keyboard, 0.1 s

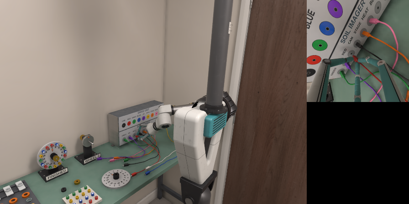R -86 663 1296, -56 65 51, 48 76 -44, 11, tips 0 -22 199, 8 1 200, -5 2 200. Base. Camera 716, 1 29 96, 100 -2 0

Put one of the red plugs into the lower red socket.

> a1 w2 i1 z13
